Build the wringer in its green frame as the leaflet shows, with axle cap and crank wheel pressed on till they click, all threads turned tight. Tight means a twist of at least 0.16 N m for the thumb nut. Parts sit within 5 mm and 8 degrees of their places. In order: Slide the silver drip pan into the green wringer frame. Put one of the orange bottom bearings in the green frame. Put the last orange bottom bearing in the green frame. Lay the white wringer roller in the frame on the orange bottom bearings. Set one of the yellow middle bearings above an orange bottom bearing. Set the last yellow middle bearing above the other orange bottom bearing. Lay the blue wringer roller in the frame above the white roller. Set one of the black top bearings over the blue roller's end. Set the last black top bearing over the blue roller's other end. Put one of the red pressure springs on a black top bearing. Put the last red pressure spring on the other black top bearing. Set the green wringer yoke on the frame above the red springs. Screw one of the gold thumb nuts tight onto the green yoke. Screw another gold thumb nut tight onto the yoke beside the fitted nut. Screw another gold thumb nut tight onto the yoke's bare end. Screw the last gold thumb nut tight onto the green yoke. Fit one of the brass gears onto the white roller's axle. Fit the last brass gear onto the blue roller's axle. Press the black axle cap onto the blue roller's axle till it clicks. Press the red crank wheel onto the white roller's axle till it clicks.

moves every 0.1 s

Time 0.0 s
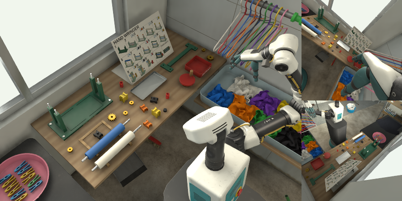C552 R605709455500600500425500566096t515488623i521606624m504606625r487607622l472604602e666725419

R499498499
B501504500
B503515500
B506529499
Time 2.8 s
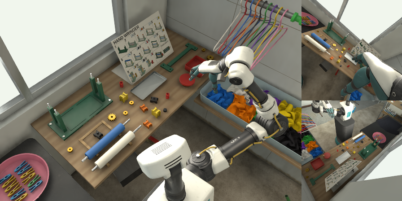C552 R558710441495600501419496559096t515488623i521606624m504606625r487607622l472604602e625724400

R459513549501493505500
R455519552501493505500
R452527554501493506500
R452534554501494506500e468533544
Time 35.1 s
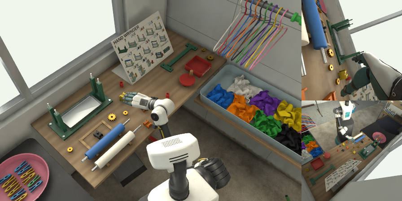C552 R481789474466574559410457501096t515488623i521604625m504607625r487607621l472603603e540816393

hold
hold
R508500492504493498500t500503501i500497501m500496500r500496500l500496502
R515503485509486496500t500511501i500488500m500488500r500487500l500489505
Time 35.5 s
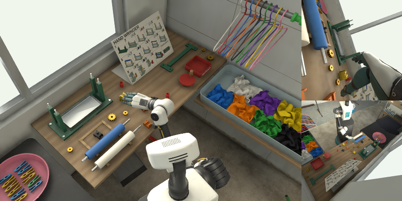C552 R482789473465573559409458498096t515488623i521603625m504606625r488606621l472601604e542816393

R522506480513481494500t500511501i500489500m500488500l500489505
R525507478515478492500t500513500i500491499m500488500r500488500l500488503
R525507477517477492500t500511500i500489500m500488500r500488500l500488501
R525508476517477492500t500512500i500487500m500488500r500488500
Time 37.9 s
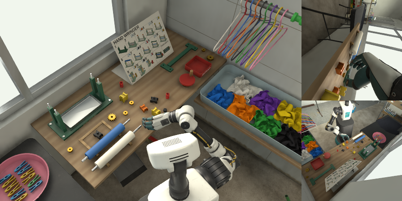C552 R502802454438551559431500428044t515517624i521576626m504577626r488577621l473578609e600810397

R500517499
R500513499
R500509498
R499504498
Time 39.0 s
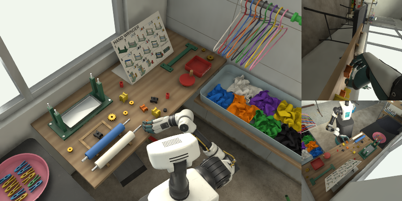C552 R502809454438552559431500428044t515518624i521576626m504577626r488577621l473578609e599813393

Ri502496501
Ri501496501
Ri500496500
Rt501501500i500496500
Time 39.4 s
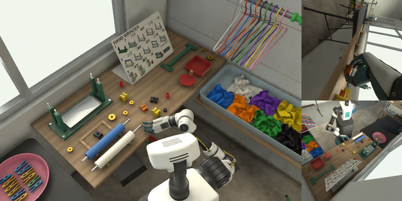C552 R502809454438551559431500428031t519529625i522571627m504577626r488577621l473578609e599813393

Rt501501500i500496500
Rt502503500
Rt502505499i500497500
Rt502508498i500497500
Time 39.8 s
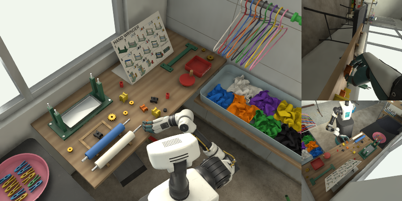C552 R502809454438551559431500428030t520529625i522570627m504577626r488577621l473578609e599813393

hold
hold
R500489499
R499478501
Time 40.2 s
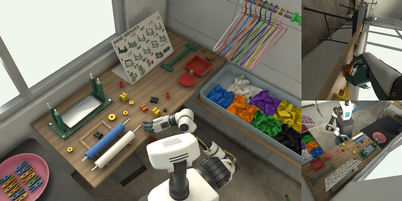C552 R503807454438552559431500428028t521531624i522571628m504577626r488577621l473578609e600812393

R497466507501503500500
R495461515501506501500
R493464529501509502500
R491472542501511502500
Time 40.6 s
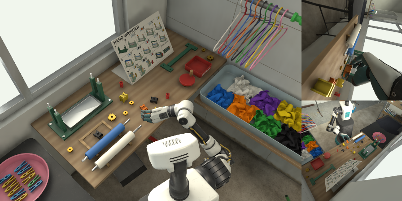C552 R501793463443550565424499435028t521531624i522572628m504577626r488577621l473578609e594810401

R489478550502513503500
R489481551502513503500
R489482551502513502500
R489483549502512502500
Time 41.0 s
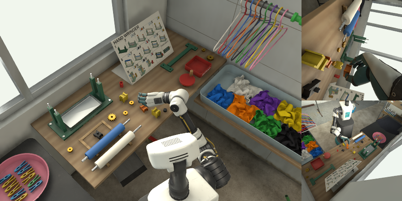C552 R496786485454547575414497449028t521531624i522572628m504577626r488577621l473578609e574810409

R491486540502510501500
R494490529502508501500
R497493516
R499497505501502500500
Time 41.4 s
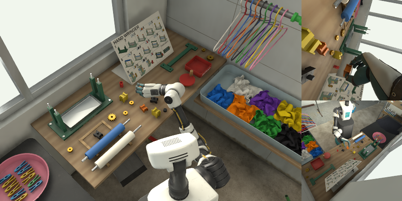C552 R494782496460545580410497457028t521531624i522572628m504577626r488577621l473578609e563806413

hold
hold
R499498498
hold
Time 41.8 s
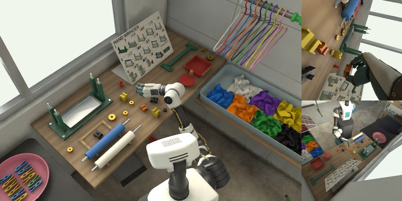C552 R494783496461545580410497457028t521531624i522572628m504577626r488577621l473578609e563806413

hold
hold
B500500503
B500500513
B500500527
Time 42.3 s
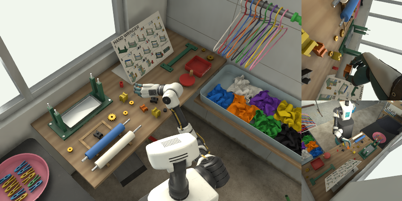C552 R490782495459545579411497455028t521531624i522572628m504577626r488577621l473578609e561806414

B501500541
B501501554
B501501564
B501501570
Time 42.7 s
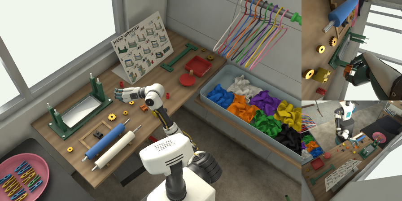C552 R460783485446545571420497441028t521531624i522572628m504577626r488577621l473578609e546806416

B501500573
B501500573
B501501570
B501501565
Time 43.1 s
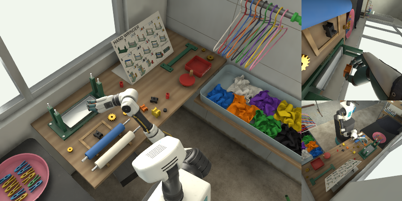C552 R426783465432545558434497425028t521531624i522572628m504577626r488577621l473578609e524806417

B501500555
B501500545
B500500532
B500500517
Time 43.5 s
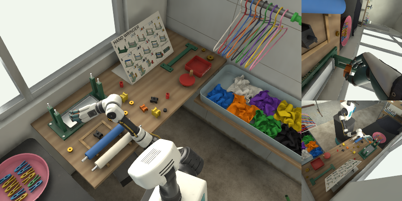C552 R409783451426545549444497417028t521531624i522572628m504577626r488577621l473578609e511806414

hold
hold
hold
hold
hold
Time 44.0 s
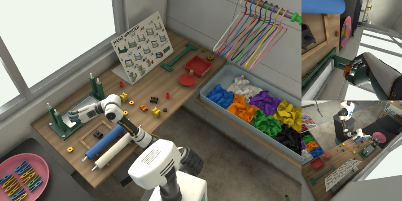C552 R409782451425545549444497417028t521531624i522572628m504577626r488577621l473578609e510806414

R498487502499498501500
R495474506498497502500
R490461509497497503500
R483454507497497503500
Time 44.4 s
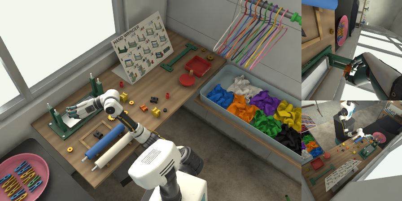C552 R406774453423545545447494416028t521531624i522572628m504577626r488577621l473578609e506800418

R474451503
R466454497500501500500
R459466490502504498500
R457480484504505497500
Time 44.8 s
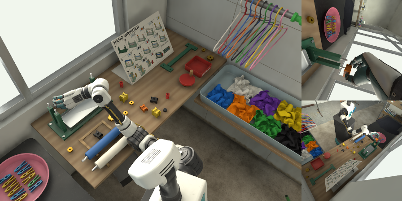C552 R393757453423545546446493416028t521531624i522572628m504577626r488577621l473578609e487786415

R467500484504504496500
R482516489503503497500
R494525495
R499524498
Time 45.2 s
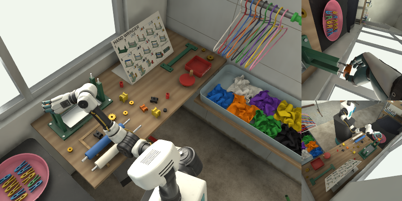C552 R383762449427546550443499418028t521531624i522572628m504577626r488577621l473578609e480785406

R501515499
hold
hold
hold
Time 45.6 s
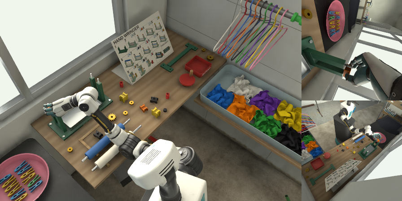C552 R384766449427546551443498418028t521531624i522572628m504577626r488577621l473578609e481787406

hold
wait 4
R501498498501501499500
R501499497
R501502496
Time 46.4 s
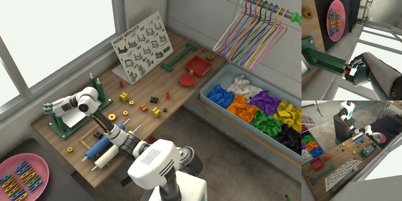C552 R384766449428546551442500419028t521531624i522572628m504577626r488577621l473578609e481787405

R501507497
R500516499
R500524499
R501530499
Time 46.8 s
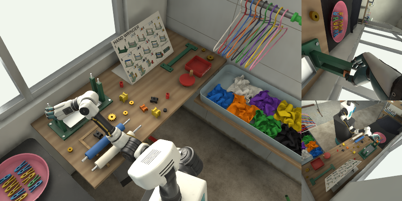C552 R384774449428546551442500419028t521531624i522572628m504577626r488577621l473578609e483791404

R501532498
R500532498
R500533498
R501532499
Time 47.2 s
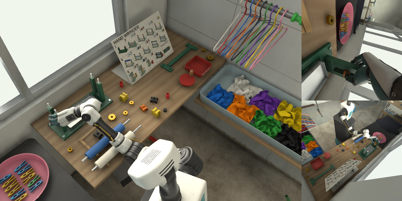C552 R384788449428546551442500419028t521531624i522572628m504577626r488577621l473578609e487798402

R501531499
R501523499
R500514498
R500505498
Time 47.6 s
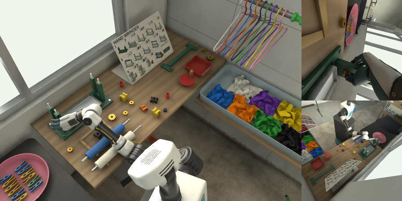C552 R384797449428546552442500419028t522531624i522572628m504577626r488577621l473578609e490802401

hold
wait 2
R500500499
hold
hold
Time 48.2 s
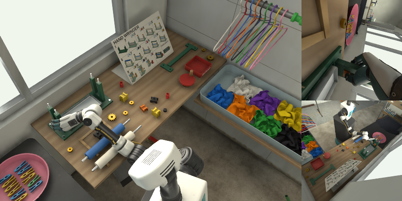C552 R384797449428546552442500419028t522531624i522572628m504577626r488577621l473578609e490802401

R501494499
R501490499
R500489499
R501492498
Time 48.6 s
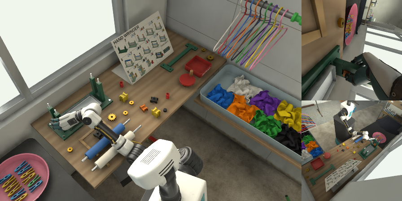C552 R384795449428546551442500419028t522531624i523572628m504577626r488577621l473578609e489801401

hold
hold
hold
hold
hold
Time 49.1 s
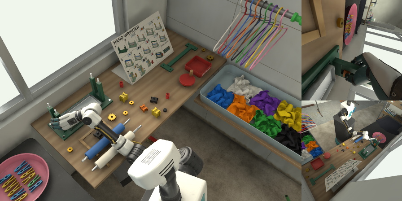C552 R384795449428546551442500419028t522531624i523572628m504577626r488577621l473578609e489801401

R500498499501499500500
R500499499
R500501499501499500500
R501504499
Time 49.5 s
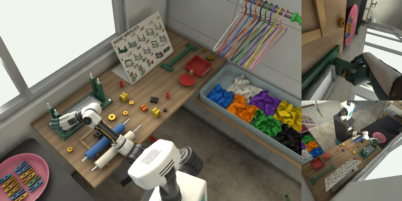C552 R384795449427546551443500418028t522531624i523572628m504577626r488577621l473578609e489801401

R501506499
R500505499
R500502499
hold
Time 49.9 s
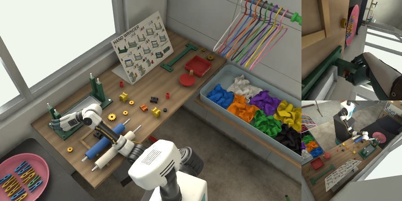C552 R384797449427545551443500418028t522531624i523572628m504577626r488577621l473578609e490801401

hold
hold
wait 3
Rt499499500i500498500
R502499498t499500500i500499500
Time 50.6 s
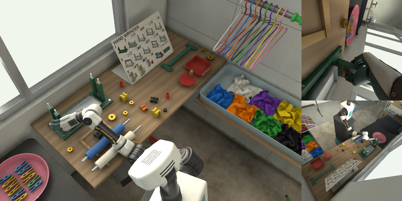C552 R384797449427545551443500418029t522531624i523572628m504577626r488577621l473578609e490801401

R510494492t500498500i500502500m500502500r500502500l500502500
R520489485t501496500i500504499m500505500r500505500l500505500
R531480478499500499500t499490500i499512498m500508500r500508500l500507500
R540474474496500498500t496490500i499508498m500503500r500504500l500504500
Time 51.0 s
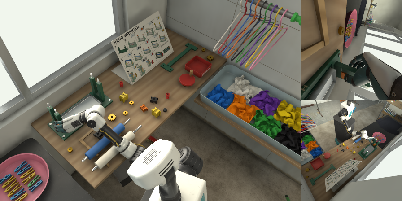C552 R391794444427546551443500418039t522526624i522577627m504582626r488582622l473584610e494806399

R547477478488501495500t495492500i499502498m500497499r500498500l500499500
R550484484480501491500t496496500i499496499m500493500r500493500l500495500
R552489490475501487500t497498500l500495500
R554492492474502485500i500498500
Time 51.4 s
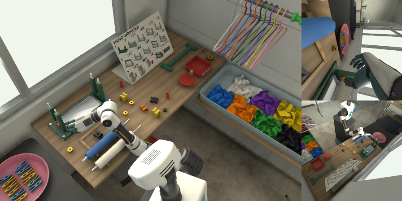C552 R411788437434564539441488420045t516518624i521578625m504577626r488578622l473580610e505809407

R554493492475502484500i500498500
R553493491476502482500i500499500
R551493491477501481500
R549493491478500479500
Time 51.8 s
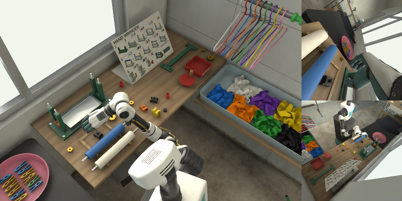C552 R433786433453587515435477428044t515518624i521577625m504576626r488577622l473579610e524802425

R548494491480500478500
R546493492481500477500
R545493492481500476500
R544493492481500476500
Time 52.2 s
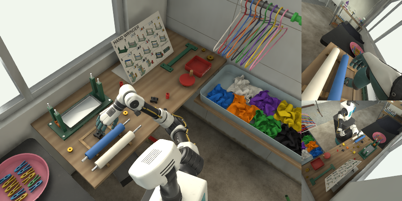C552 R453785429483598490428481434044t515518624i521577625m504576626r488577622l473579610e539789437

R544494491482500476500
R544494491482500476500
R543494491483500476500
R542495492483501476500
